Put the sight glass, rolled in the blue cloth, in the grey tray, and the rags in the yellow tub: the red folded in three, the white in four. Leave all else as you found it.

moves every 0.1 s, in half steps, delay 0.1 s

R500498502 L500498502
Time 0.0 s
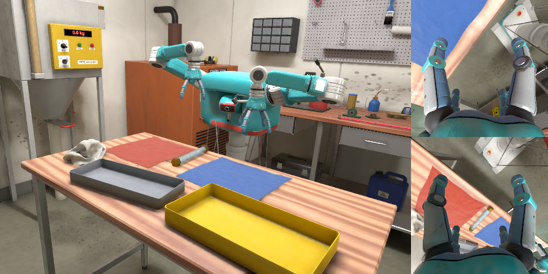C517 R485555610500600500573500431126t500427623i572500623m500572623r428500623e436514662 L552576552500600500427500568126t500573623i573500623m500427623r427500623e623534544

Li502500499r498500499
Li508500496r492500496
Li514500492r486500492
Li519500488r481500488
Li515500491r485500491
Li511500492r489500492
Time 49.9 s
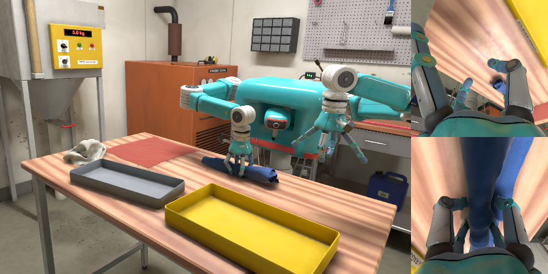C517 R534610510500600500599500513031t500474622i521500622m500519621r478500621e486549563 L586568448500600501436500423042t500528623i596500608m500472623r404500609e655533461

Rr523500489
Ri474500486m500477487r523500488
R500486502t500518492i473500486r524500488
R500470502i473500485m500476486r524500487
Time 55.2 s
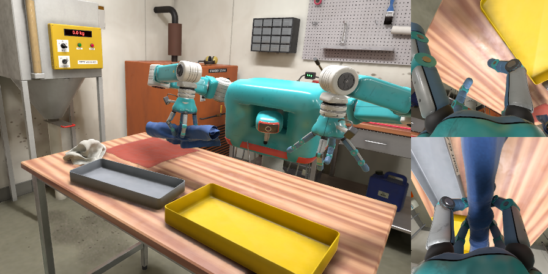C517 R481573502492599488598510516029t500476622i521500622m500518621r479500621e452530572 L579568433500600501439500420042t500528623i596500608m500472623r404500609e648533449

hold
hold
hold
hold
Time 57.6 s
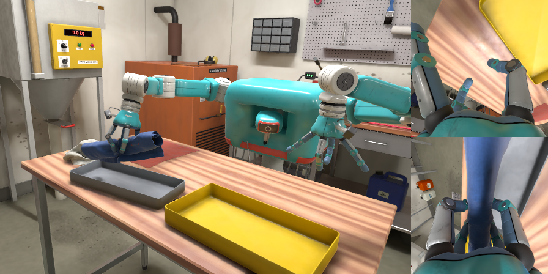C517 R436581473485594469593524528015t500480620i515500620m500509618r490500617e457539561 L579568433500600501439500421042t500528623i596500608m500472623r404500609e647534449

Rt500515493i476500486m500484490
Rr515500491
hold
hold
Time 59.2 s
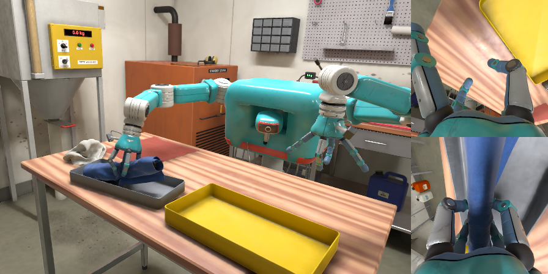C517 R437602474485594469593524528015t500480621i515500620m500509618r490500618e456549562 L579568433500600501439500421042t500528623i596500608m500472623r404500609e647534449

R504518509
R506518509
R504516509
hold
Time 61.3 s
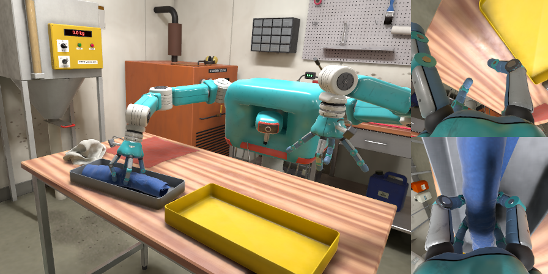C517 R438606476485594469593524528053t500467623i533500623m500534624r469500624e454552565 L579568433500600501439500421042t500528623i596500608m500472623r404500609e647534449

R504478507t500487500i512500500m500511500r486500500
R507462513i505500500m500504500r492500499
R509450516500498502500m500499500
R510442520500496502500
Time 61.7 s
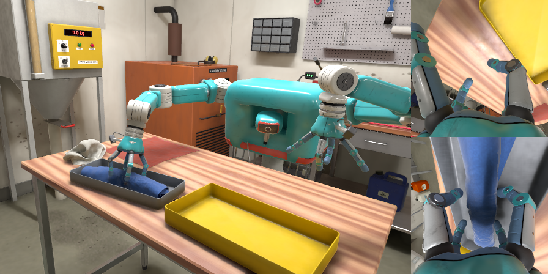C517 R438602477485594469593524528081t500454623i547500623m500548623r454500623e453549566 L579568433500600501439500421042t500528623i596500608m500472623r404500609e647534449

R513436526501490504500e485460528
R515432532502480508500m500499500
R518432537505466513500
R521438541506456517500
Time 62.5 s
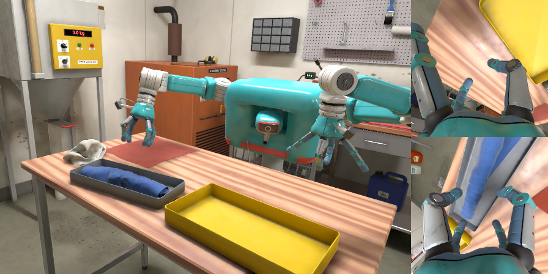C517 R445576491483593467567536565080t500454623i547500623m500547623r453500623e447535580 L579568433500600501439500421042t500528623i596500608m500472623r404500609e647534449

R517454531505464513500
R511466522504474509500
R504480511501486506500
R503492505
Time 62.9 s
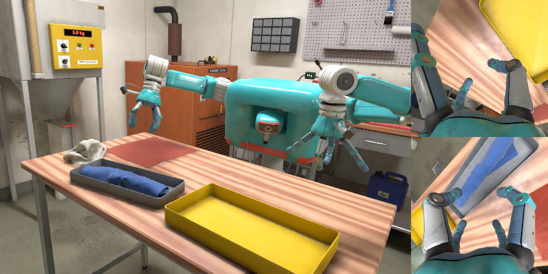C517 R448567498483592465543539582080t500454623i547500623m500547623r453500623e446530586 L579568433500600501439500421042t500528623i596500608m500472623r404500609e647534449

hold
hold
hold
hold
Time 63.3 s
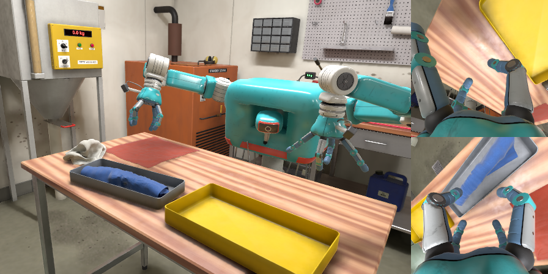C517 R448566498483592465541539582080t500454623i547500623m500547623r453500623e445530587 L579568433500600501439500421042t500528623i596500608m500472623r404500609e647534449

hold
hold
hold
R502498502t500498500i503500500m500501500r498500501
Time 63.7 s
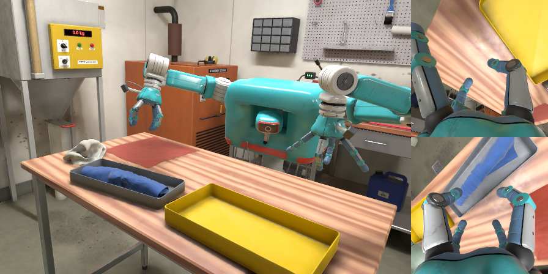C517 R448566498483592465541539582080t500454623i547500623m500547623r453500623e445530587 L579568433500600501439500421042t500528623i596500608m500472623r404500609e647533449

Rt500492502i511500500m500507502r487500501
Rt500484502i530500497m500517502r467500496
Rt500480500i538500492m500522500r460500489
Rt500484498i534500488m500518498r468500488
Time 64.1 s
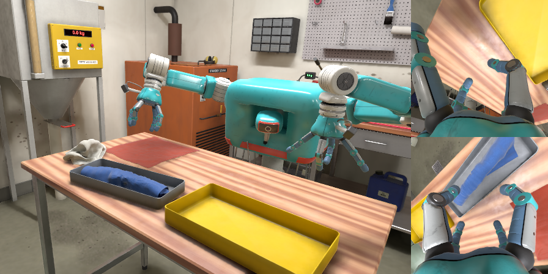C517 R449566498483592465541539582095t500445625i558500624m500554625r440500624e445530587 L579568433500600501439500421042t500528623i596500608m500472623r404500609e647533449

Rt500490498i519500490
Rt500493499i511500492m500505499r492500494
Rt500497500i507500495r494500495
Rt500499500r495500496
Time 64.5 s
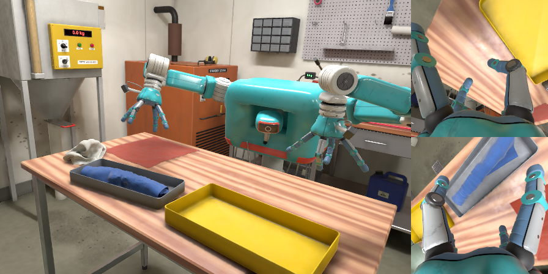C517 R449566498483592465541539582126t500428623i591500613m500572623r409500613e445530587 L579568433500600501439500421042t500528623i596500608m500472623r404500609e647533449

R500498500502506498500t500504501m500495502 L496498509500498500500
R500500500501516494500t500508502i499500501m500489503r502500502 L484500520500494500500
R502504500500532490500t500504500i501500499m500495500r500500499 L468502535500488500500
R504506499499546484500t500502499i501500499r500500499 L455504552500484500500
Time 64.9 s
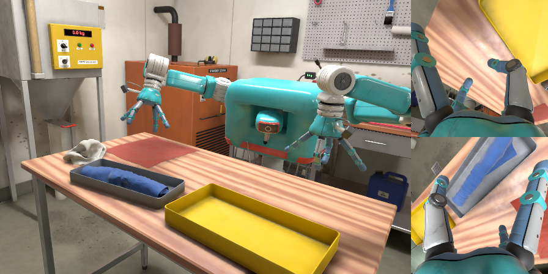C517 R448566498483592466544538581126t500429624i596500609m500571624r404500608e446530586 L578568434500600501440500420042t500528623i596500608m500472623r404500609e646534449

R504506497500556480500t500501498m500501498r498500498e507498482 L445504562500480500500
R504508497500564478500t500502499m500499499 L439506570500478500500
R504508497500566478500t500510499m500491499r499500500 L435506572500476500500
R504510497500566478500t500505501i501500499m500493501r501500501 L435506572500476500500
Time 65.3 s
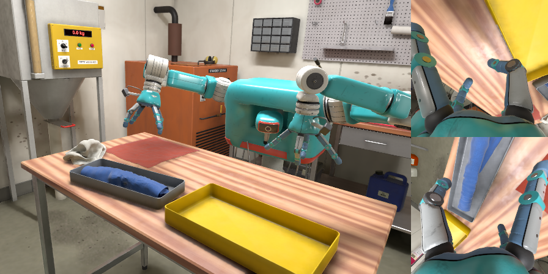C517 R449568497483595472574531559119t500434623i595500609m500566624r404500608e447530582 L568569445500600501451500413042t500528623i596500608m500472623r404500609e636534447

R504508497500568478500t500501500m500499500r501500501 L437506572500476500500
R505510497500568478500t500506500m500496500 L437508572500476500500
R504508497500568478500t500508499m500490499e507502482 L435508572500476500500
R502510498502568479500t500509499e507498486 L435506572500476500500
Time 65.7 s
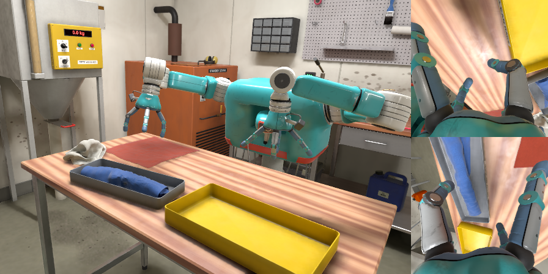C517 R450571496488597480599514509107t500440624i595500610m500560624r404500609e448532578 L552572462500600500469500405042t500528623i596500608m500472623r404500609e621534447

R504508497503568485500t500508500m500490500 L435506572500476500500
R505508497504568489500t500506500m500495500 L436506574500476502500
R505510497506570489500t500505500m500489500 L437506572500476502500
R504510497506570489500t500506500m500490500 L437506572500476500500
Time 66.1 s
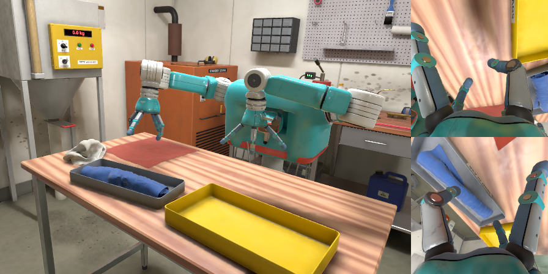C517 R450574496491599487591503459084t500451623i595500610m500549623r404500609e450532574 L538574478500600500487500401042t500528623i596500608m500472623r404500609e603534451

R504508497506570489500t500507500m500488500 L435508572500476500500
R504508497506570489500t500507500m500495500 L435506572498476500500
R504508497504568491500t500511500m500493500 L439506570498478500500
R504508497504562491500t500512500m500495500e509498486 L444506565500480502500
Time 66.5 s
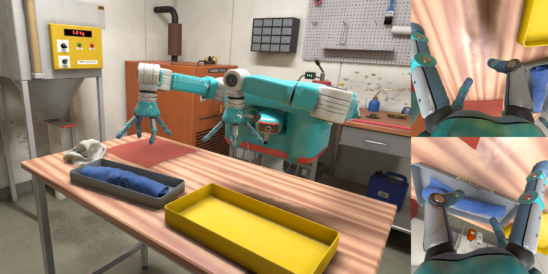C517 R451576495495600496558499419065t500458623i595500610m500537623r404500609e453533569 L523576493500600500505500400042t500528623i596500608m500472623r404500609e586533459

R502506500504552491500t500511500m500495500e507498486 L452504555500482502500
R502502500503538493500t500505500m500494500 L465502540500486500500
R502502500502524498500t500503500m500494500 L479500525500492500500
Rt500504499i501500499m500492498
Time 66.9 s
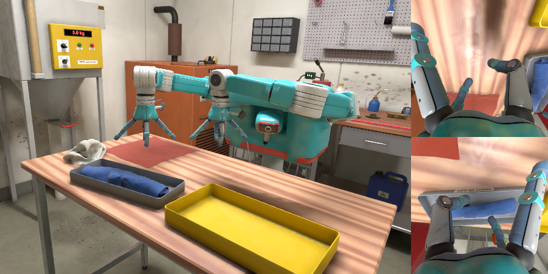C517 R451578494500600500523500403048t500471623i595500610m500532623r404500609e454533567 L513577505500600500518500402042t500528623i596500608m500472623r404500609e575533468

Rt500501500m500498500
Ri502500498 L502496502
hold
B500500498
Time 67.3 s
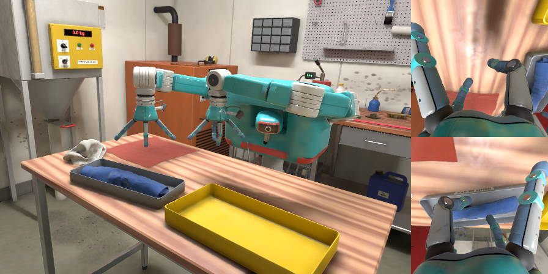C517 R451579494500600500519500402041t500473623i594500610m500527623r404500609e454533566 L512578506500600500519500402042t500528623i596500608m500472623r404500609e574533469

B500500491
B499500479
R501496504 B499500467
R501494506 B499499458
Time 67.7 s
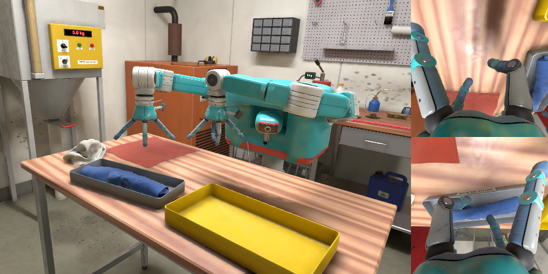C517 R450579497500600500517500401042t500472623i594500610m500528623r404500609e454533569 L510578507500600500517500401042t500528623i596500608m500472623r404500609e571533469

R501496504 L500498502 B499497451
L498500500 B498495443
B498494436
R500498502 B498491430
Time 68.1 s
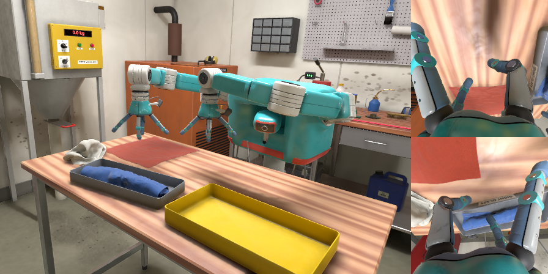C517 R442579516500600500503500400042t500472623i594500610m500528623r404500609e456533587 L503578518500600500503500400042t500528623i596500608m500472623r404500609e558533471

B498489426
B498486422
L500498502 B499483420
R500498502 B500480420
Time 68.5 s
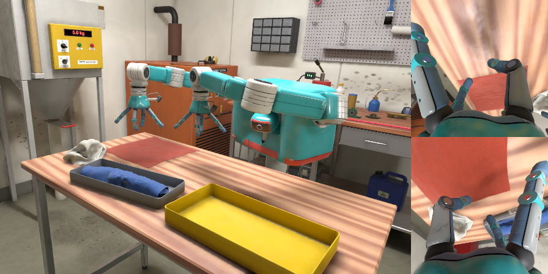C517 R435579546500600500481500402042t500472623i594500610m500528623r404500609e464533612 L495578534500600500481500402042t500528623i596500608m500472623r404500609e539533477

R498498502 B501478421
B501475424
B502472433
B502469439
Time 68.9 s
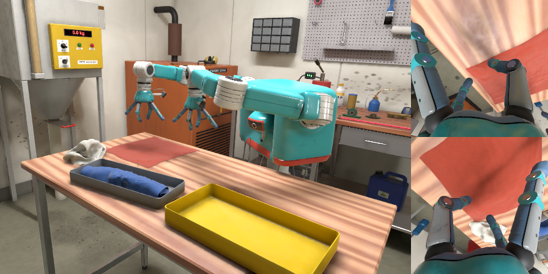C517 R433579581500600500458500409042t500472623i594500610m500528623r404500609e478533638 L490578555500600500458500409042t500528623i596500608m500472623r404500609e518533489

B502467450
R499498496 B501464461
R501496496 L502496498 B501463464
B501461469
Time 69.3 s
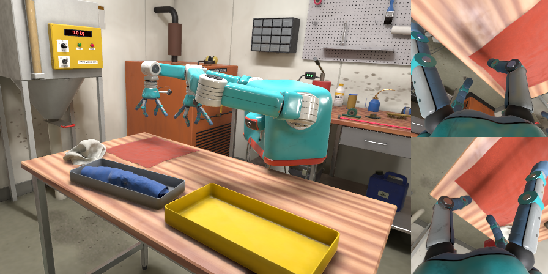C517 R436579604500600500443500417042t500472623i594500610m500528623r404500609e490533653 L487578569500600500444500417042t500528623i596500608m500472623r404500609e504533499

B501459481
B501458494
R503496495
hold
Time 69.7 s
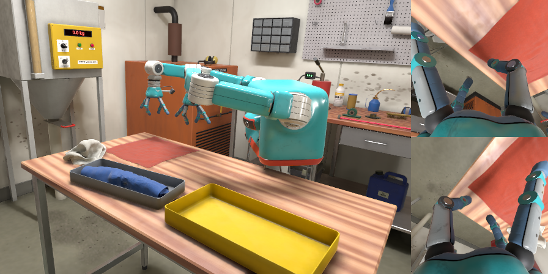C517 R438579613500600500438500422042t500472623i594500610m500528623r404500609e495533658 L486578575500600500438500422042t500528623i596500608m500472623r404500609e499533504

hold
hold
hold
hold
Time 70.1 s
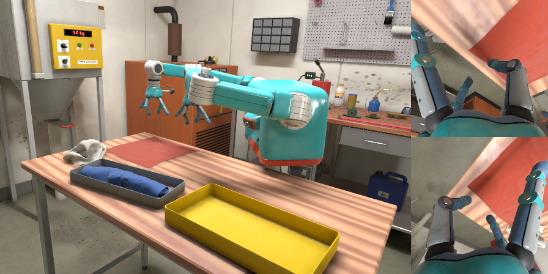C517 R438579613500600500438500421042t500472623i594500610m500528623r404500609e494533658 L486578575500600500438500421042t500528623i596500608m500472623r404500609e499533504

hold
R500500500 L500500500 B500500500
R500514498 L502516498
R498534498 L500536498
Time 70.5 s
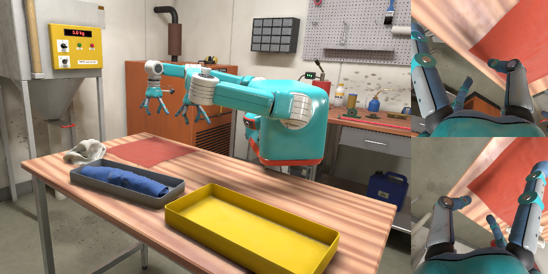C517 R438579612500600500439500421042t500472623i594500610m500528623r404500609e494533657 L486578574500600500439500421042t500528623i596500608m500472623r404500609e499533504

R499554494 L497554496
R495564495 L497566496
R495560495 L497560495
R495542497 L497542496
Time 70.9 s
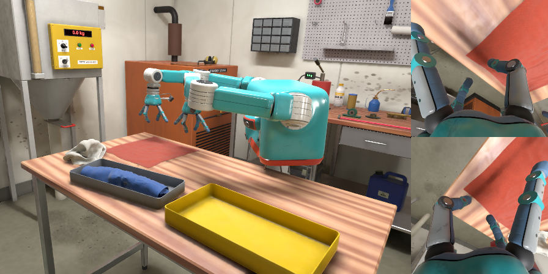C517 R437590611500600500438500421042t500472623i594500610m500528623r404500609e493539657 L485589574500600500439500421042t500528623i596500608m500472623r404500609e498539503

R500520498 L502520498
hold
R502498498 L500498500500498500500
R500498498500498500500 L500498498
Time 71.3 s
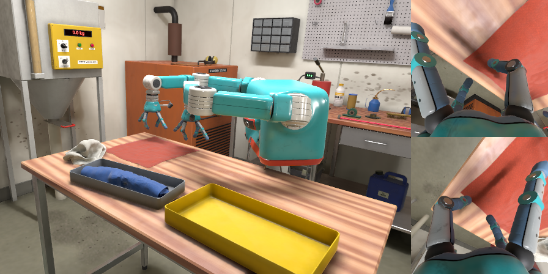C517 R436596611500600500438500421042t500472623i594500610m500528623r404500609e493543656 L485595573500600500438500421042t500528623i596500608m500472623r404500609e498542502

R502496498
hold
R502498500 L502500500
R500516502 L500516500
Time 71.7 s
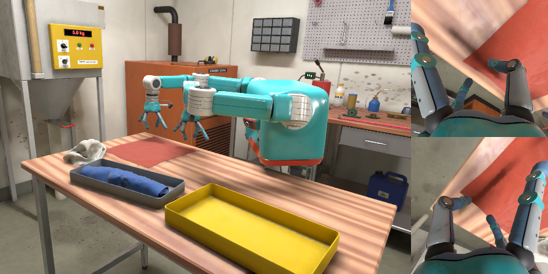C517 R436596611500600500439500421042t500472623i594500610m500528623r404500609e493543656 L485595573500600500439500421042t500528623i596500608m500472623r404500609e498542502

R500536502 L500534498
R498548502 L500546498
R498546502 L501548496
R500538502 L502540498
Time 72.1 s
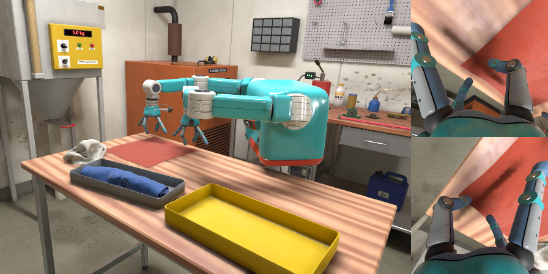C517 R436603611500600500439500421042t500472623i594500610m500528623r404500609e493546656 L485602573500600500439500421042t500528623i596500608m500472623r404500609e498546502

R502528500e500510498 L502528500
R502522500 L502522500
R502518500 L502520500
R502510500
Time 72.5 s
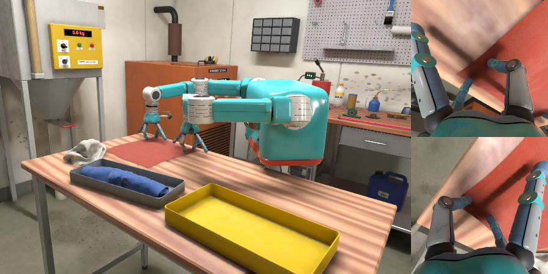C517 R436610611500600500439500421042t500472623i594500610m500528623r404500609e493550656 L485610572500600500439500421042t500528623i596500608m500472623r404500609e498550502

L502510500500500500500
Lt500496499i498500502m500505499r501500500
Lt500492498i495500504m500510497r503500503
Rt500503500i502500498m500496500 Lt500489496m500516494r505500504
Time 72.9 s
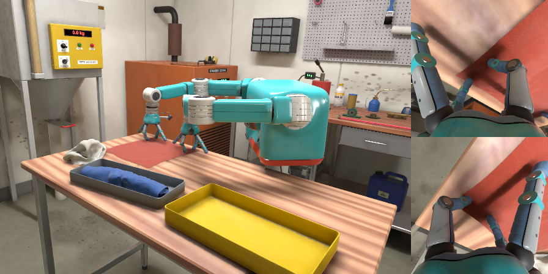C517 R436611611500600500439500421042t500472623i594500610m500527623r404500609e493550655 L485610572499600500439500421041t500528622i596500608m500473622r405500609e498550502

Rt500504500m500495500 Lt500483493i495500504m500523489r505500504
Lt500482491i495500504m500525485r505500504
Rt500504500m500496500 Lt500486493i495500504m500519489r505500504
Rt500503501m500496501 Lt500491497i494500504m500512495r505500503
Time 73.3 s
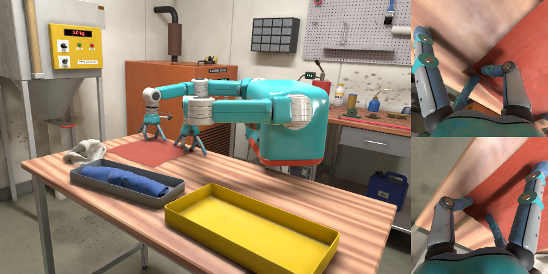C517 R436611611500600500439500421035t500475622i594500610m500524623r404500609e493550655 L485611572500600500439500421002t500510615i590500613m500495613r410500614e498551502

Rt500503501m500496501 Lt500491497i494500504r503500502
Rt500503500m500496500 Lt500489495i494500504m500512494r502500501
Rt500504500m500495500 Lt500486493i494500503m500515491r504500502
Rt500504500m500495500 Lt500484492m500516490
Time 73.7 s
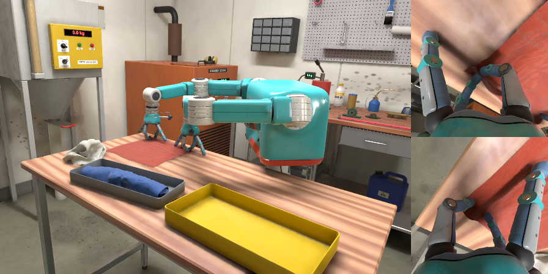C517 R436611611500600500439500421027t500479623i594500610m500520623r404500609e493550655 L485611572500600500439500421000t500510618i584500618m500497614r415500617e498551502

Rt500504500m500495500 Lt500483491m500517489r505500503
Rt500504500m500495500 Lt500482490i496500502m500519488r505500502
Rt500504500m500495500 Lt500481489i496500502m500520486r504500502
Rt500503501 Lt500481488m500521485
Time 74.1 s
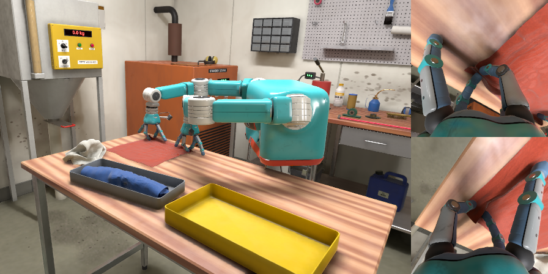C517 R436611611500600500439500421017t500484622i594500610m500515623r404500609e493550655 L484610572499600500439500421000t500509620i579500620m500497616r419500620e498551502

Rt500503501m500496501 Lt500481487m500522484r504500502
Rt500503501m500496501 Lt500481487
Rt500504500m500495500
Rt500504500m500495500 Lm500523482
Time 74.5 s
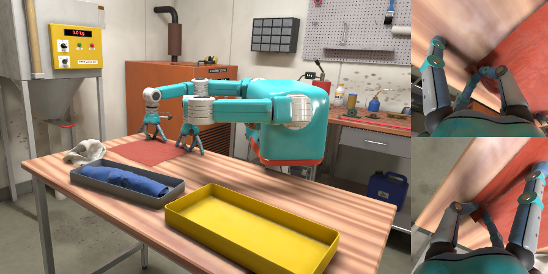C517 R436611611500600500439500421008t500489623i594500610m500510623r404500609e493550655 L485610573499600500439500421000t500508621i576500622m500496618r423500621e498551502

Rt500505500m500494500
Rt500505500m500499500
Rt500505500
Rt500505497m500492496
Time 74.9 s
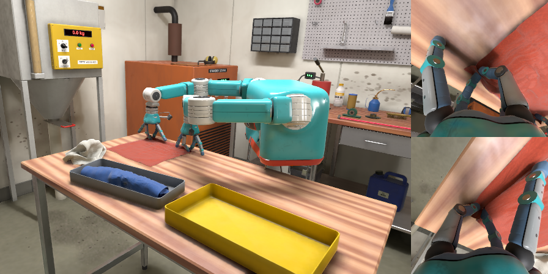C517 R436611611499600500439499421001t500492624i594500610m500507624r404500609e493550655 L485610573499600500439500421000t500508621i576500622m500496619r424500622e498551502

Rt500513491i499500500m500478486r503500503
R500508502t500520484i497500502m500467474r505500504
Rt500523482i495500504m500465470r505500504
Ri496500503r505500504
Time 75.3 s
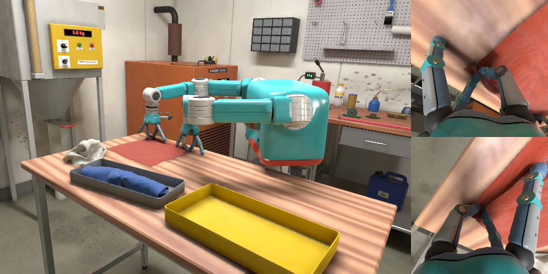C517 R436611611499600500439499421000t500494623i592500613m500507623r406500610e493550655 L485610573499600500439500421000t500508621i576500622m500496619r424500622e498551502

Ri497500502r505500504
Ri498500501r505500504
Ri499500501r506500504
Rr505500503
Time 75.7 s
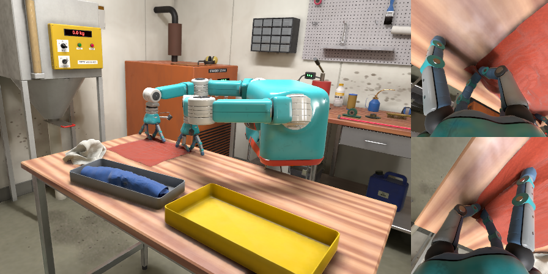C517 R436611611499600500439499421000t500494623i584500618m500507623r412500615e493550655 L485610573499600500439500421000t500508621i576500622m500496619r424500622e498551502

R501504504 L502504500
R501492504r504500502 L502492500
R503478504r504500502 L502478498
R502460502500502500500r505500502 L499460496500502500500t500481486m500523481r501500500
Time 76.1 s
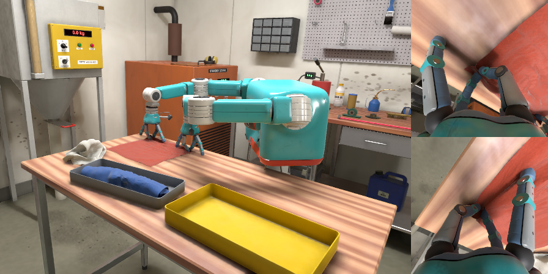C517 R436611611500600500439500421000t500494623i584500618m500507623r417500618e493550655 L485610573500600500439500421000t500508621i576500622m500496619r424500622e498550502

R506448499498504500500r504500502 L501446494500504500500
R515436495498510502500r504500502 L498434482498510502500
R523424491498518502500r503500502 L494426469496518503500
R528416488497522505500e508454521 L491418457497522505500
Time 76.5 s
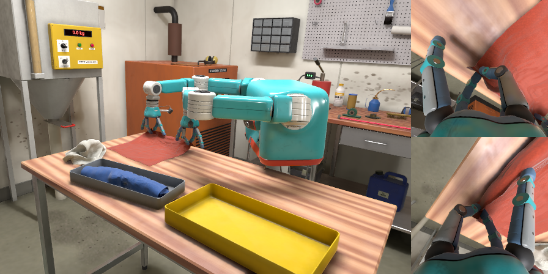C517 R437601611499600499436499423000t500494623i585500618m500507623r422500621e493545657 L484600571499600500436499423000t500508621i576500622m500496619r425500622e498544500

R532414487497526505500 L490416453497524505500
R534414487496526503500 L490414451495526505500
R532416485495526503500r500500499 L490414451495526505500
R532414485495526505500 L490416453497526505500
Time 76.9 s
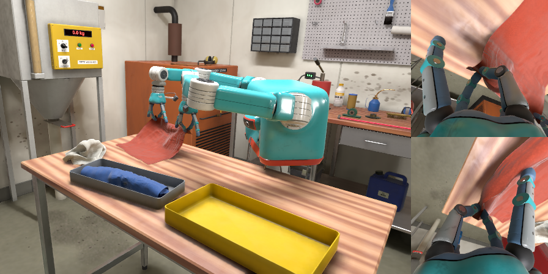C517 R443583608496600498423495436000t500494623i585500618m500507623r424500622e495536661 L481582561495600497423495436000t500508621i576500622m500496619r425500622e499534491

R534414487497526507500 L488416453495526505500
R537414482496526509500e514452507 L488414453494528509500e522440467
R539416480494528511500e516452507 L487414454494528511500e526438466
R542414477495528513500r500500501e517452505 L487414454495528515500e532436465
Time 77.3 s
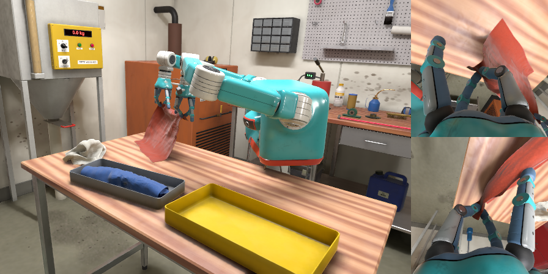C517 R449565605490599496413489453000t500494623i585500618m500507623r424500621e498526663 L479564550490599495412489453000t500508621i576500622m500496619r425500622e502523484

R542418475495528515500 L485418454495528517500e534440465
R542418475493528518500 L483416457494528520500e532450467
R543418473494528520500 L483418457494528520500e528466468
R543420473494528520500 L483420458494526520500e526474468
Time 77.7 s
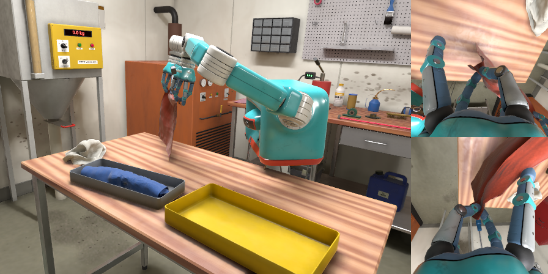C517 R457549600479598495407478470000t500494623i585500618m500507623r424500622e502516664 L475548542479598495407478470000t500508621i576500622m500496619r425500622e509510476

R541424473495526517500r500500499 L485424458495526517500e527476470
R533438481497522515500 L489438467497522515500
R524456487496516511500 L491454477496514511500
R513476493 L496476489497508507500
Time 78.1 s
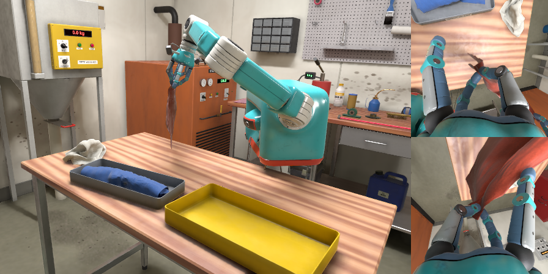C517 R465532594463593497407463491000t500494623i585500618m500507623r425500622e505506660 L471531532464593498407464492000t500508621i576500622m500496619r425500622e515505470

L500492498
R502496500500500500500r500500501
hold
hold
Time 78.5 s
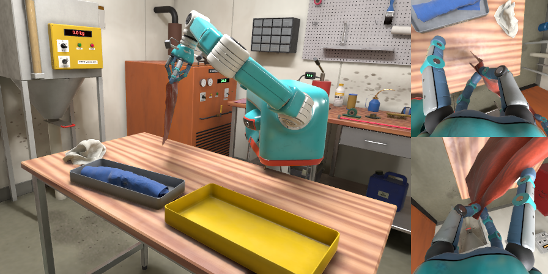C517 R467529593461592498408461495000t500494623i585500618m500507623r424500621e506505660 L470528531461592498408461495000t500508621i576500622m500496619r425500622e516505469

hold
hold
Rr499500499
L502496500
